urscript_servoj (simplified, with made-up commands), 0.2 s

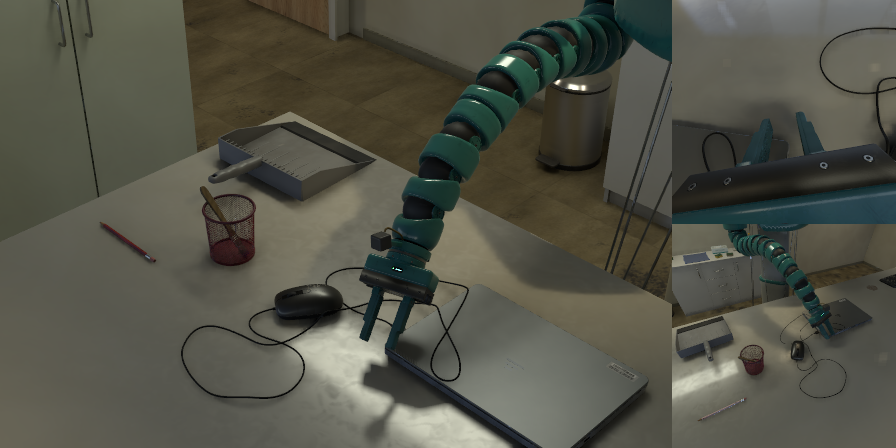R joints -57 36 2 -9 17 -8 157, 589 544 46, 33 66 -67, 89 -45 0, 34. Torso joints 818. Camera 612 1839 1136, 3 -83 -56, -100 -2 -1
servoj([-0.9874, 0.6248, 0.0299, -0.1653, 0.3024, -0.1341, 2.7364])
rq_move(176)
set_torso([0.818])

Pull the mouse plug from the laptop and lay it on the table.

servoj([-1.0876, 0.6216, 0.1036, -0.1584, 0.2831, -0.1408, 2.6964])
